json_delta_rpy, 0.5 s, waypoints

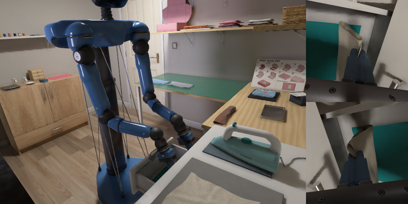R 564 -93 677, 51 -1 -86, -86 -1 -51, 3. L 563 105 678, 50 1 -86, 86 0 50, 3. Base. Camera 1011 -725 1380, -63 69 -36, 76 65 -6

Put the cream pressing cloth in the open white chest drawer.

{"right": {"position": {"x": -8.8, "y": 0.1, "z": -48.7}, "rotation": {"roll": -0.7, "pitch": 2.7, "yaw": -0.6}, "grip": 0.00}, "left": {"position": {"x": -8.1, "y": -0.1, "z": -48.6}, "rotation": {"roll": 0.9, "pitch": 2.8, "yaw": 0.5}, "grip": 0.00}}
